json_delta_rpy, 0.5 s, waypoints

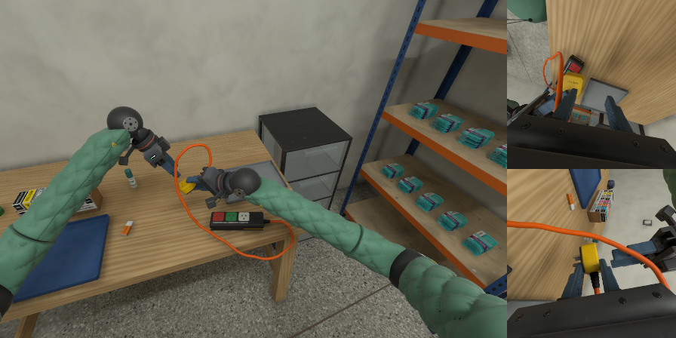R 734 118 202, 48 79 -37, -5 45 89, 29. L 773 177 236, 5 -44 -89, 96 27 -8, 52. Camera 149 -9 740, 76 -10 -64, -12 -99 0

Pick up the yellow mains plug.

{"right": {"position": {"x": -0.4, "y": 0.0, "z": 0.5}, "rotation": {"roll": 0.0, "pitch": -0.1, "yaw": 0.0}, "grip": 0.00}, "left": {"position": {"x": -37.1, "y": -22.1, "z": -18.1}, "rotation": {"roll": -0.1, "pitch": 0.1, "yaw": -0.1}}}
